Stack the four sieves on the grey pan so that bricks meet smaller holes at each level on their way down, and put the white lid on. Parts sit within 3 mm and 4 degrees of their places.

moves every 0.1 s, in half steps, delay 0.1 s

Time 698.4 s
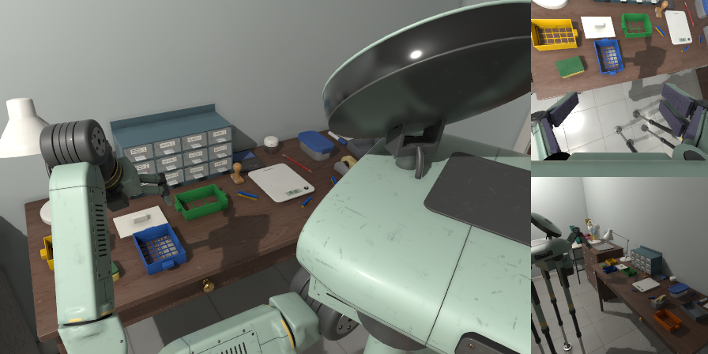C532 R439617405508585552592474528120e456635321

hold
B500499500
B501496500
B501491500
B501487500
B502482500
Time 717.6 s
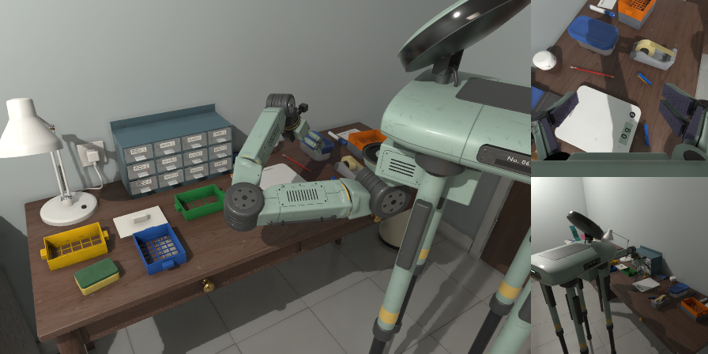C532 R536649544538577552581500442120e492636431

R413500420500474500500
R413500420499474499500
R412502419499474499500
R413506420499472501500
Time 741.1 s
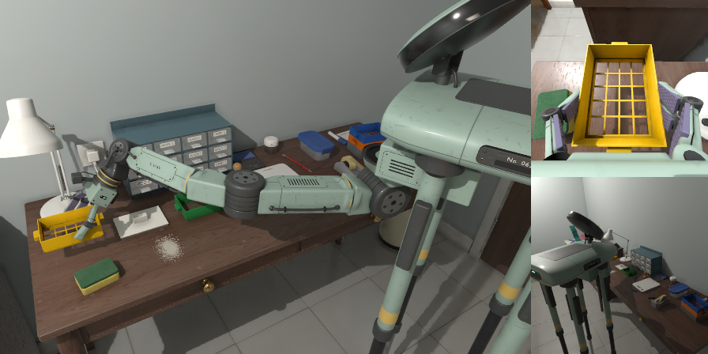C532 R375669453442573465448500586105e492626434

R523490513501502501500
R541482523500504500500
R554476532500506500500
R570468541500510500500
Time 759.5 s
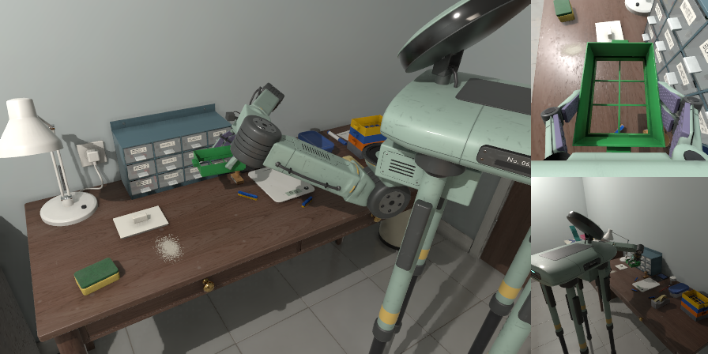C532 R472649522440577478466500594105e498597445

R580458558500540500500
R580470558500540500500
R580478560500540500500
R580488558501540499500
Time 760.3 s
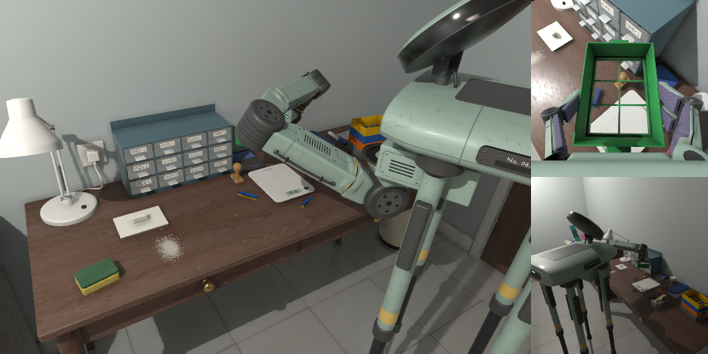C532 R505639545438577514522500598105e500592456

R569496548501540499500e484538539
R567498548501540499500e484538539
R565498547500540500500
R564496546500540500500
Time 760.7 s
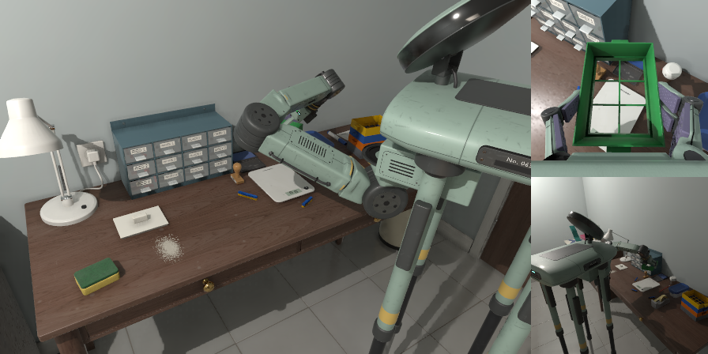C532 R519639555445577532549499587105e498597464

R565496544500540500500
R562498544501540499500
R562498542501542499500
R560498540500540500500
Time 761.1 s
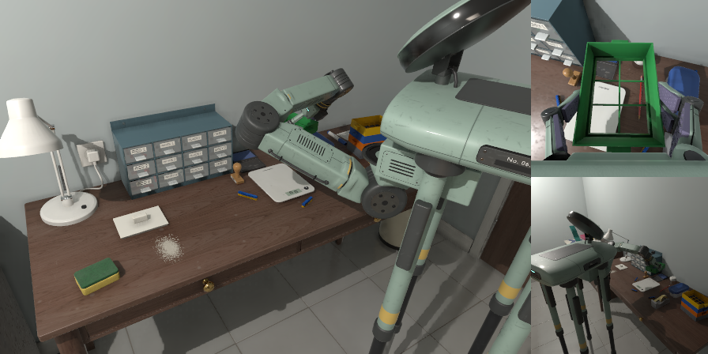C532 R533638565456577546572499569105e498598470

R558496540500540500500
R558496540500540500500
R556496539501540499500
R557498538501540499500
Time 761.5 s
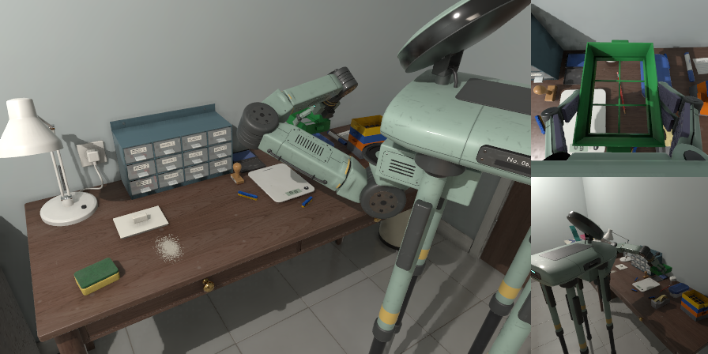C532 R545637573471577556589500546105e498601476

R556498536501540499500
R556498536500540500500
R553496537500540500500
R552496535501540499500
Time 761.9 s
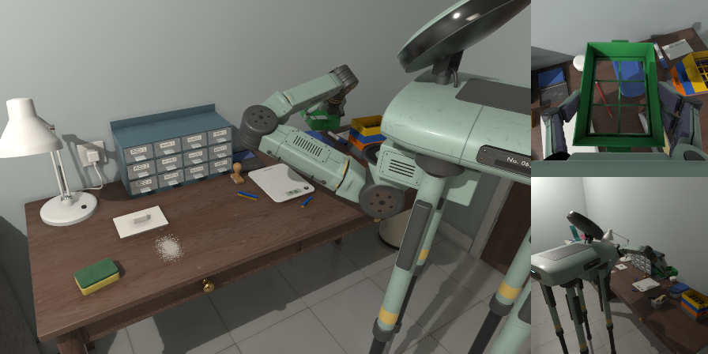C532 R557637581488578562598500518105e498605482

R553496534501540499500
R553498534503540500500
R553498534501540501500e506532538
R550498534500540500500
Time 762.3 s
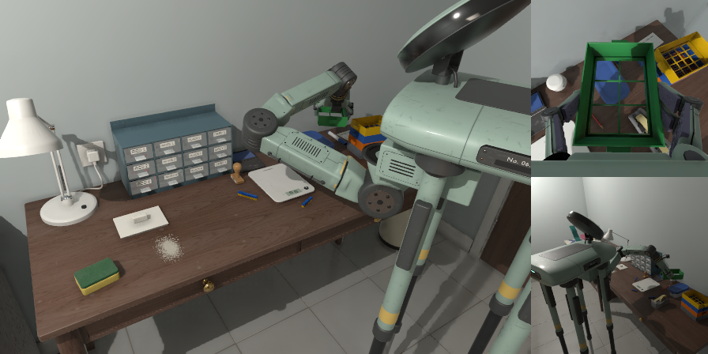C532 R568636588507577563599500489105e499610488

R549496533501540499500
R550496531501540499500
R550498531500540500500
R550498531500540500500
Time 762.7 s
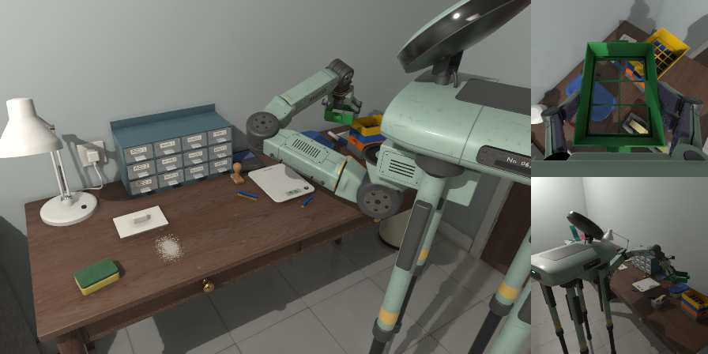C532 R578636595525577559592500461105e502616497

R549498530501540499500
R546498530501540499500
R546498530501540501500
R549498530501540501500
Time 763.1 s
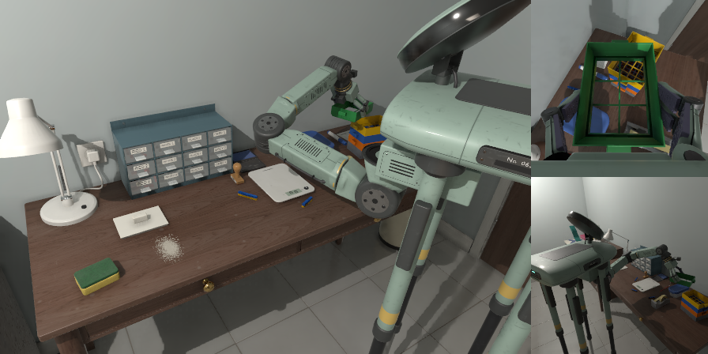C532 R588636601541577548577499436105e507621507

R550496531501538499500
R556498536501538499500
R562498542500534500500
R563496540501526501500
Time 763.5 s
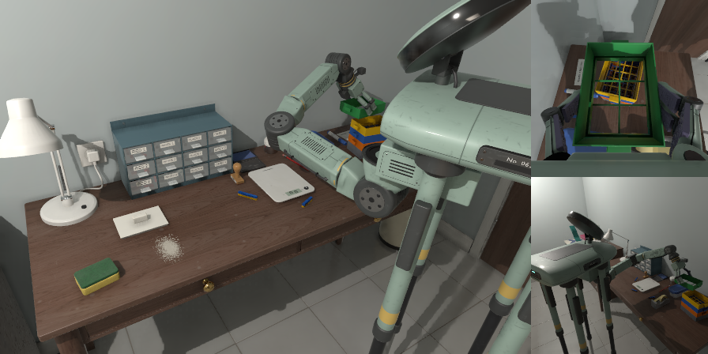C532 R599635608553577535556499417105e516624518

R556496536503516500500
R543498527503508500500
R527498518
R513498509
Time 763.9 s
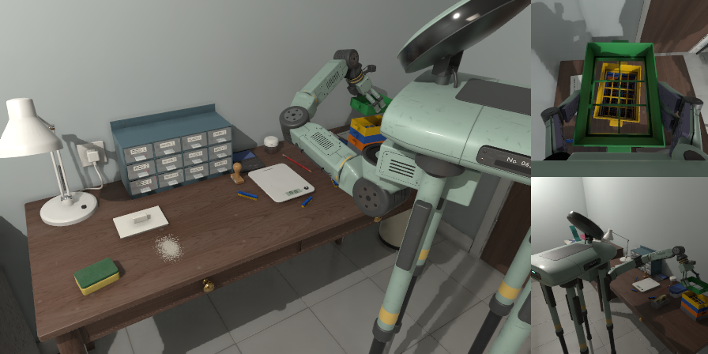C532 R610635615557577529546500411105e528623528

hold
hold
hold
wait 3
R503510503500504500500
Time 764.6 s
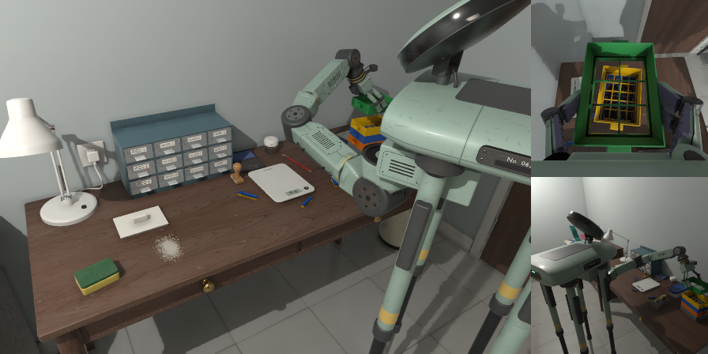C532 R611635616557577530546500411105e529623529

R507524504499506499500
R510540506499508499500
R513548506500510500500
R512546505500510500500
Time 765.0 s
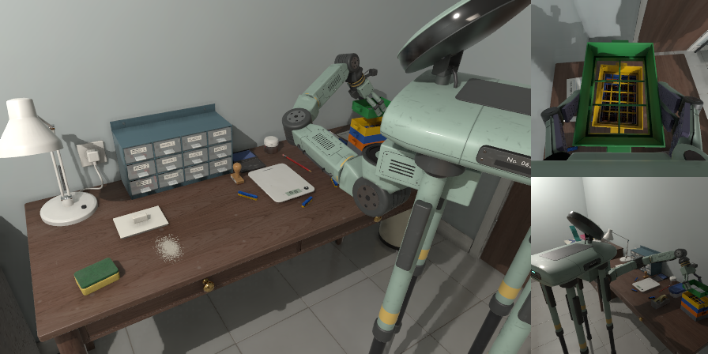C532 R612640617558577527542500409105e530625530

R507536504500508500500
R501528501
R500522500
R500516500
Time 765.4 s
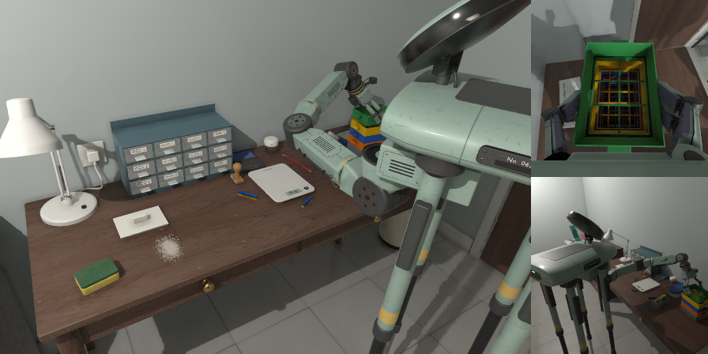C532 R614648617559577524538500407105e531630531

R500514500
R500514500
R500512500
R500508500
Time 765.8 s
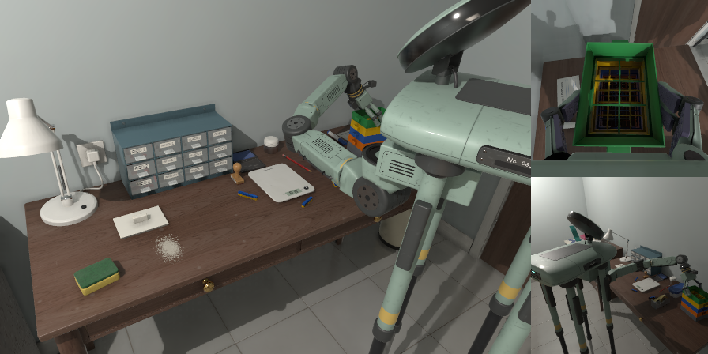C532 R614651618559577524538500408105e531632531

hold
hold
R500502500497500500515
hold
hold
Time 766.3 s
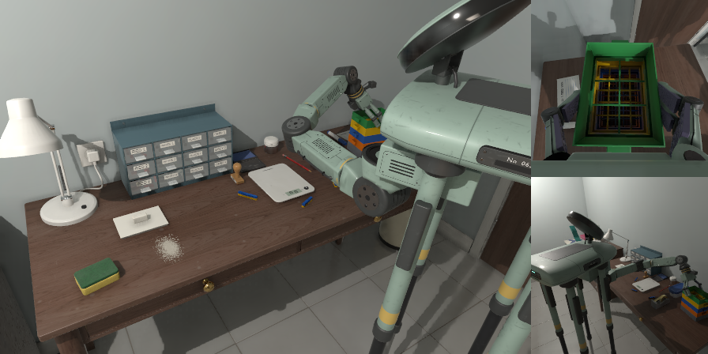C532 R614651618559577524538500408106e530632531

R500500500500500500500
hold
hold
R500492500
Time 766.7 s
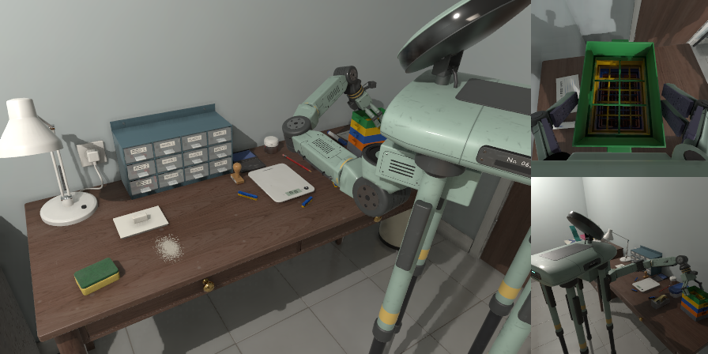C532 R614652618559577524538499408120e531632531

R500478500
R496462496
R487450491
R471450482500496500500
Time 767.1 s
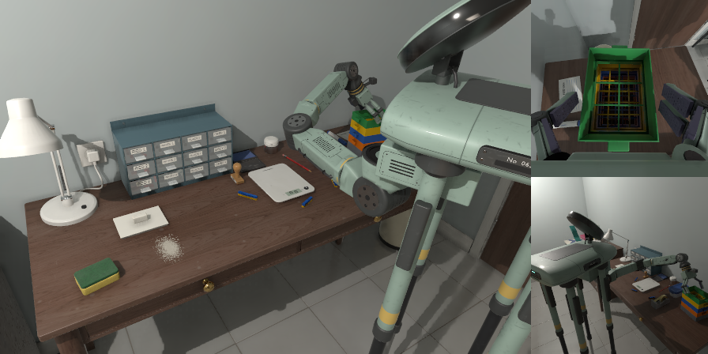C532 R613646617559577524538499407120e531630531

R451464470500494500500e460494470
R429480456500488500500e436506451
R412492446500480500500e420510434
R409498443500472500500
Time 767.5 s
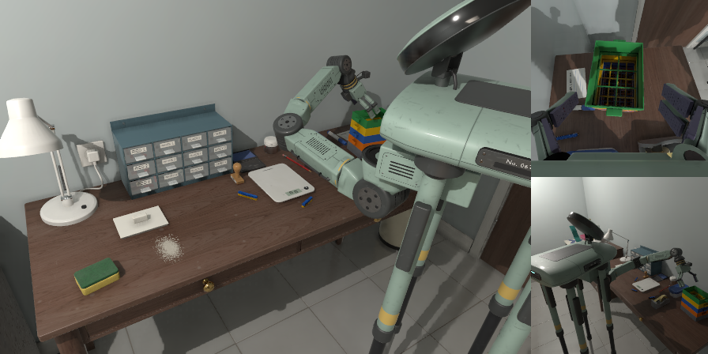C532 R602640610557577528544500410120e523628525

R409502443499464501500
R415504446497462500500
R419502450497462500500
R421502451499460501500
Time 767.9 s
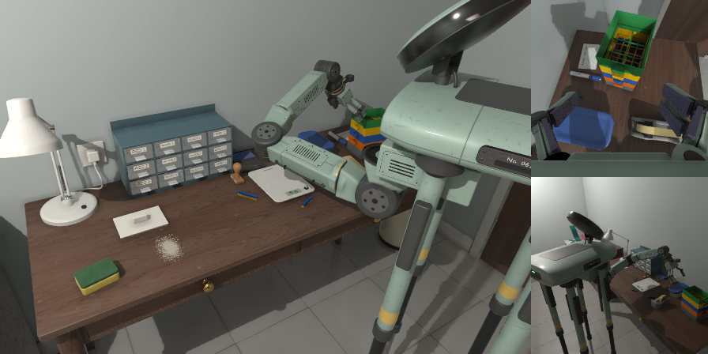C532 R583640598548577542566500425120e506628508

R419502450499460501500
R419502450499460501500e460496416
R419502450497460500500
R421502451497460500500
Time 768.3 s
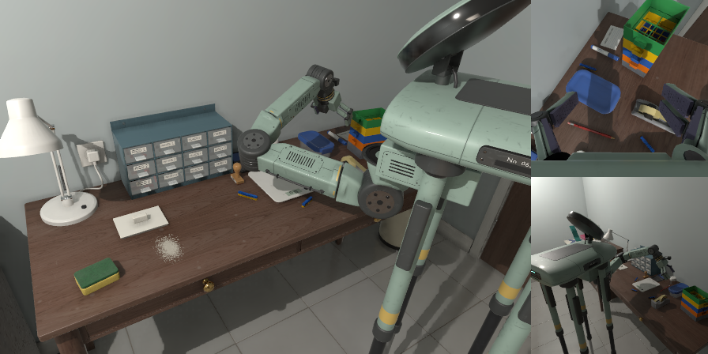C532 R566640588533577554585500447120e496627490

R421502451499462501500
R419502450499462501500
R421502451499462501500
R418502451499460501500
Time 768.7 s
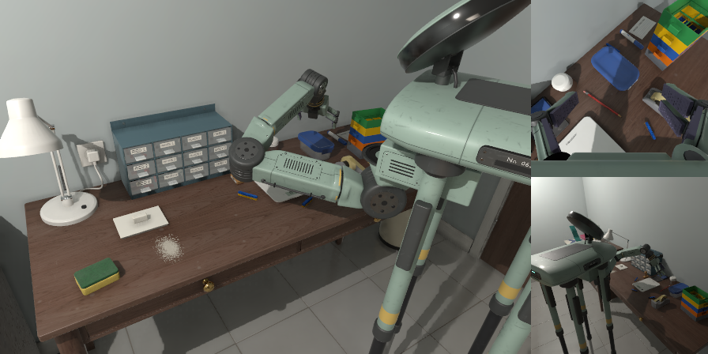C532 R550641577517578560596500473120e491625473

R418502448499460501500
R419502450499460499500
R418502448499458499500e500494433
R419502450499460501500e502496438
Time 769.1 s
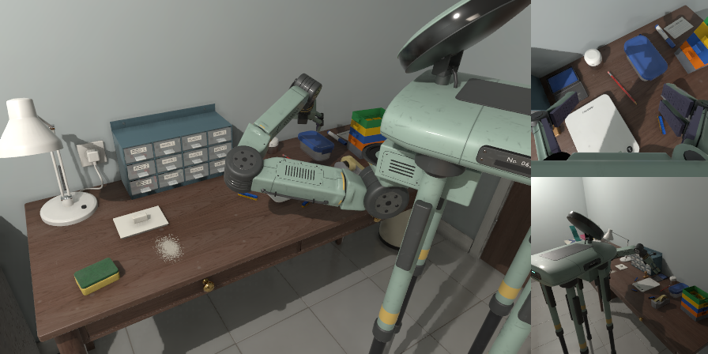C532 R533641567499578563600500502120e490623457

R422502449499460501500
R420502448499460501500
R419500450497460500500
R419502450497460500500
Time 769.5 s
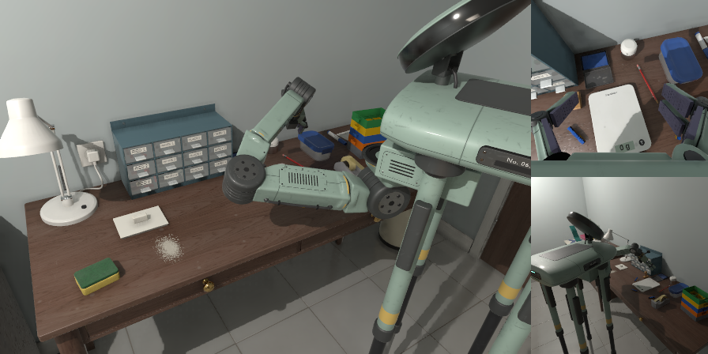C532 R516641556481578559595500531120e491622443

R420502448499460501500
R419502447500460500500
R420502448500460500500
R419502447499460501500
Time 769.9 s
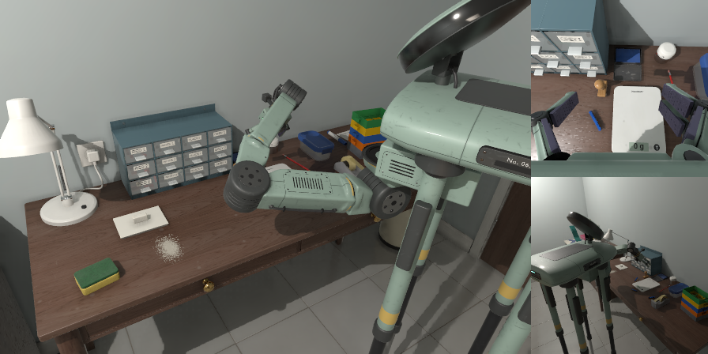C532 R499642545465579551582500557120e493620433

R419502447499460501500
R420500448499460499500
R422502449499460499500
R420502448499460501500e507494483
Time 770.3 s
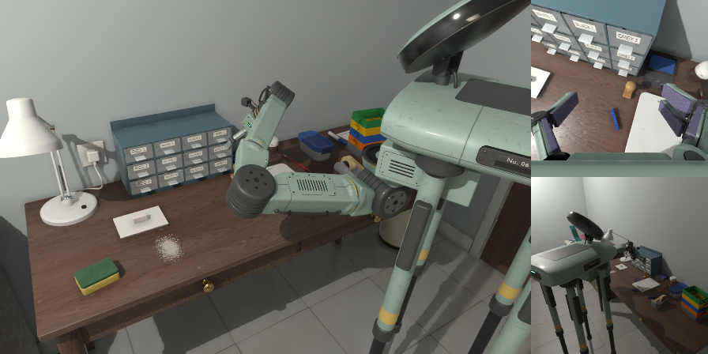C532 R482642534452579538563500578120e496618425

R422502447499460501500e506496484
R420502445500458500500
R420500445500458500500
R419500447499460501500
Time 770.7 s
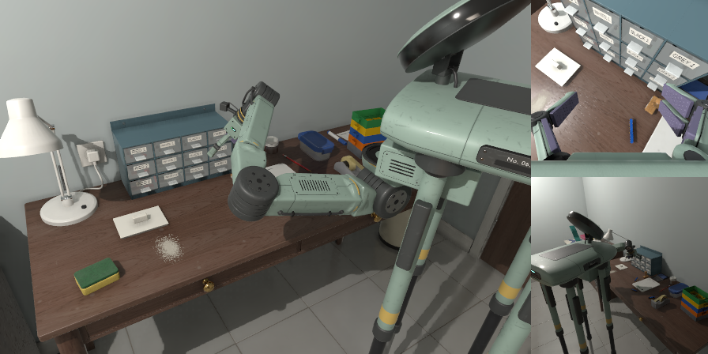C532 R465642523443579523537500593120e497617422

R422502447499460501500
R419502447500460500500
R422502447500460500500
R422500447500460500500
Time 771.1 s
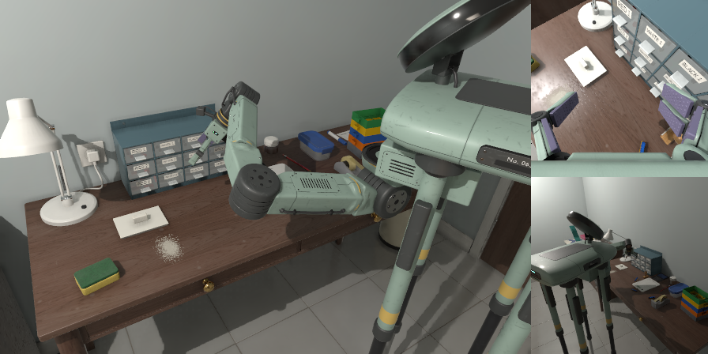C532 R449643512440579506509500600120e498615421

R423500448500460500500
R425504449499460501500
R422510447499460501500
R423522448500460500500
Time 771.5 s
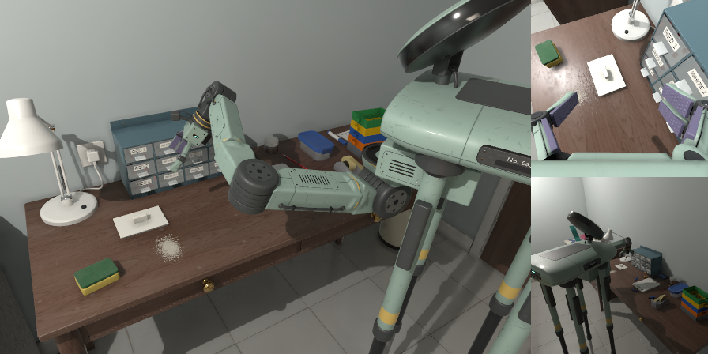C532 R432644500441580487480500598120e497614424

R428540452500462500500
R437562457499466501500
R448578465499472501500
R462582474501480501500
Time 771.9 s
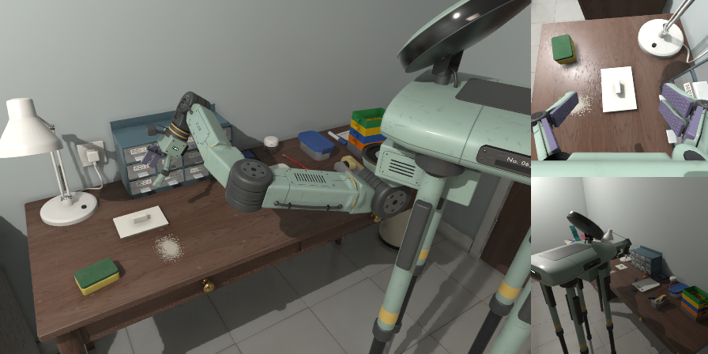C532 R418653490447580472455501589120e495616429

R472574483501490501500
R480558490500496500500
R485540492499498501500
R493522496
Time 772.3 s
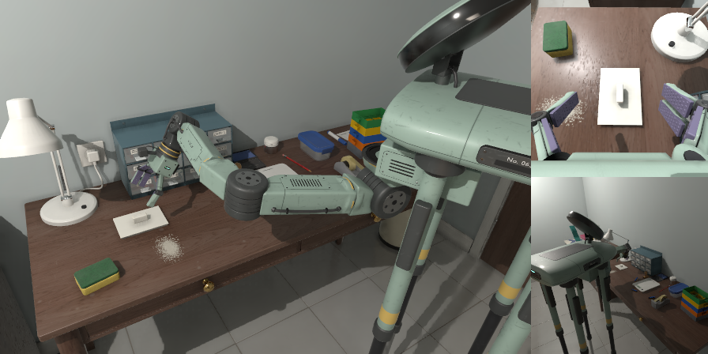C532 R412667487449580468448501585120e493624431

R499510499
R500502500
hold
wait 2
R497508497501500499460
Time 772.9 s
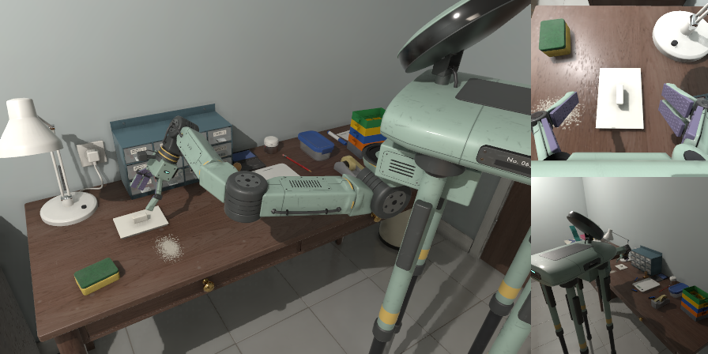C532 R411669486448579468448500585120e493625431

R491518495501500499460
R490530494501502499460
R488536495501502499460
R493538496500500500460
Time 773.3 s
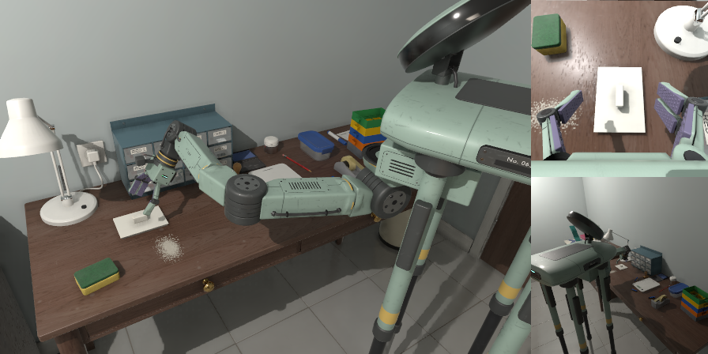C532 R410674485449580469448500586106e493627430

R497536500500500500460
R501530501500500500460
R501520499500500500460
R500510500501500501462
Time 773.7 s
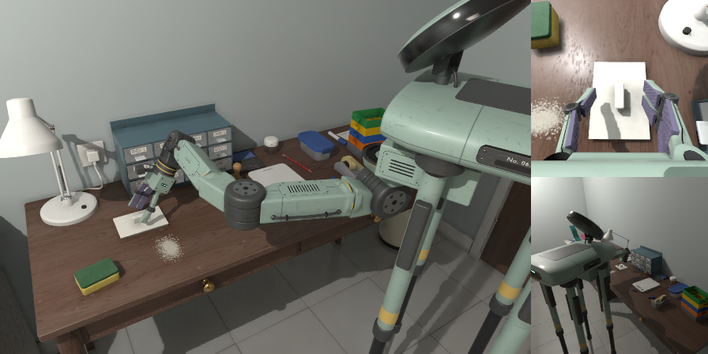C532 R409680485449580469448500585070e492631430

R500504500
R500502500500500500500
hold
R500500500500500500469
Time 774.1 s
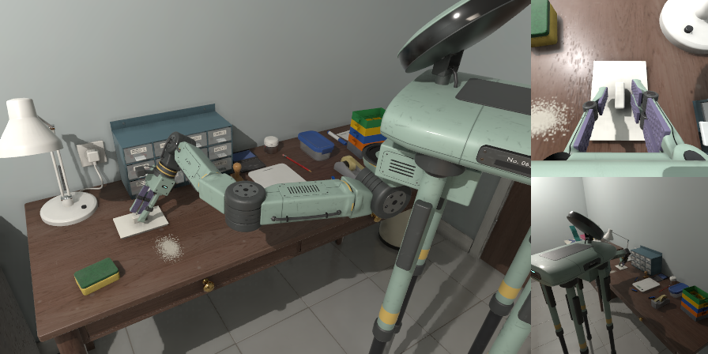C532 R409681485449580469448500585036e493632430

hold
hold
hold
hold
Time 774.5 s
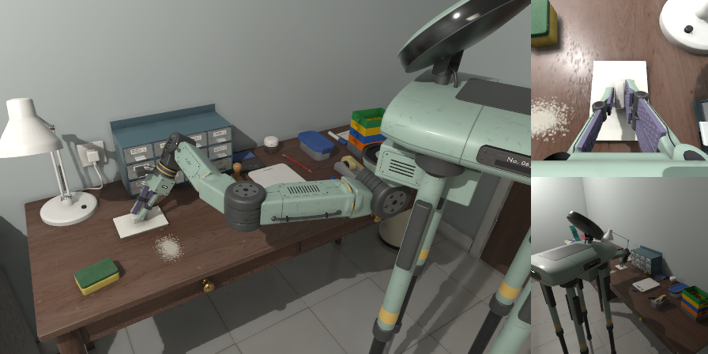C532 R409681485449580469448500585016e493632430

hold
hold
hold
R500498500
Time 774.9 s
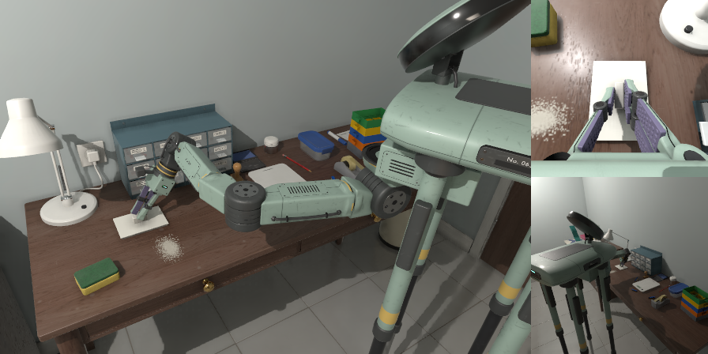C532 R409681485449580469448500585015e493632430

R500490500
R500476500
R500460500
R500448500
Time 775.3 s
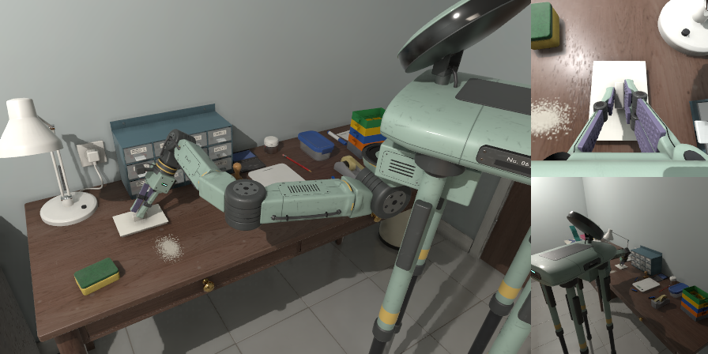C532 R409678485449580469448500586015e493630430

R500446500499500499500
R500450500
R499460501
R500474500499500501500
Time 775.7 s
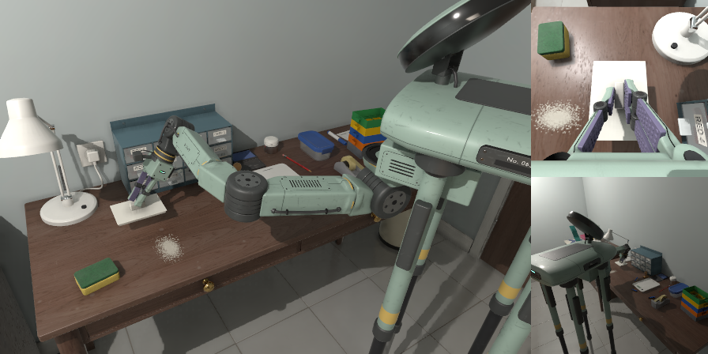C532 R409667485449580469448500586015e493625431

R500486500
hold
hold
hold
R503488503
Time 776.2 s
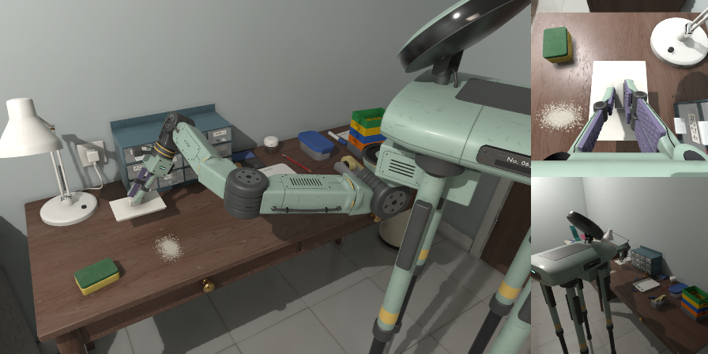C532 R409665485449580468448501586015e493623431

R509472505500502500500
R516450509500504500500
R520434510500506500500e504476498
R525414514500514500500
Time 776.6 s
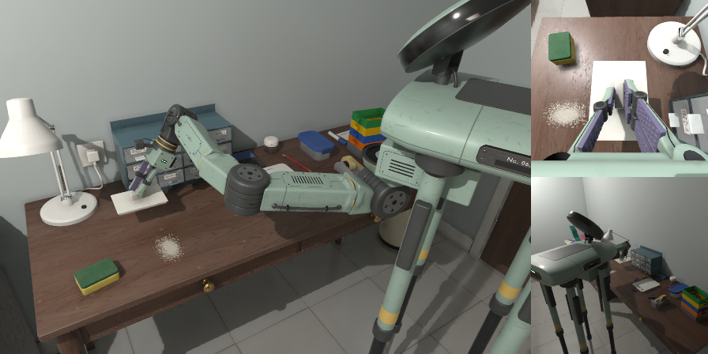C532 R411658486448580470450500587015e493620431

R528406517500524500500
R531398519500532500500
R532404521501536499500
R537410525501540499500
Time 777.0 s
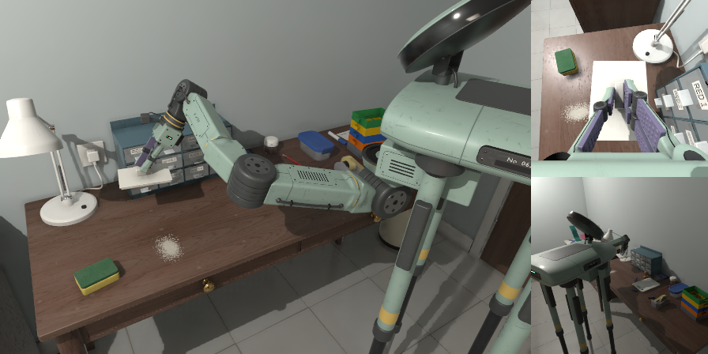C532 R417638490443580480467500594015e496613428

R544424529500540500500
R559440536500540500500
R568460541500538500500
R576480546500540500500
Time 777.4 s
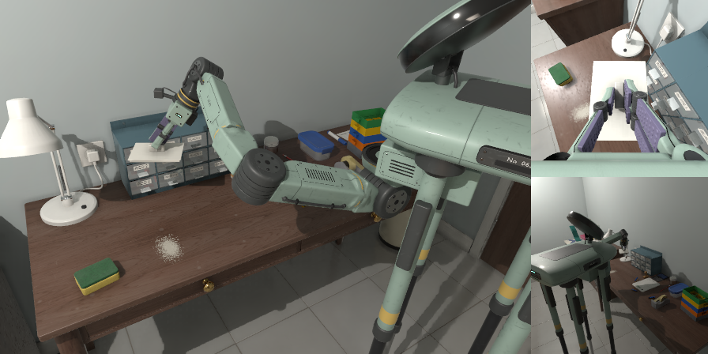C532 R428623497440580497495500600015e500606422

R581492548500542500500
R584500550500542497500
R582502549500540497500
R581502550501540499500
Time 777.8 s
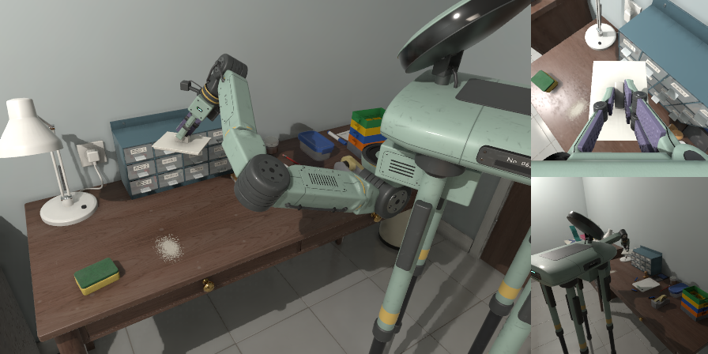C532 R445621507441580514524500597015e502607417

R584502550501540499500
R581502548500540497500e492522503
R584502550500540500500
R584502550500540500500
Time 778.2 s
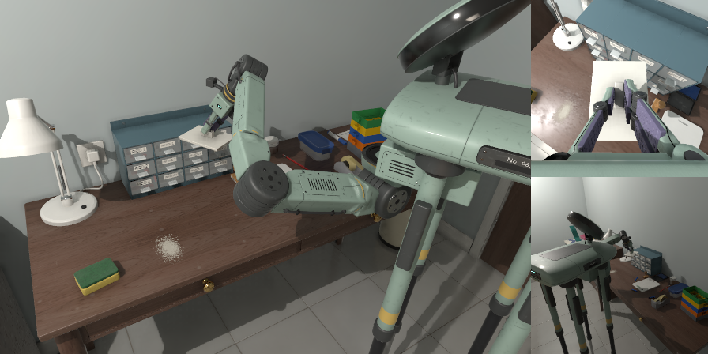C532 R462621517448580530551500586015e501610416

R585500552500542500500
R582500549500540497500
R581500548500540497500
R584500550501542499500
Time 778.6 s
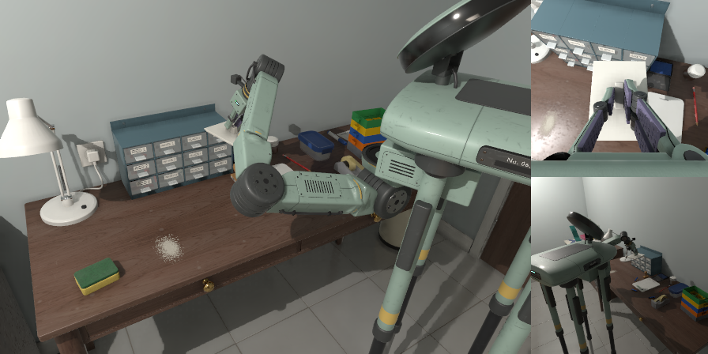C532 R480622527459580544574500568015e499613419

R582500549500540500500
R582500549500540500500
R584500547501540499500
R584500547501540499500e482516548
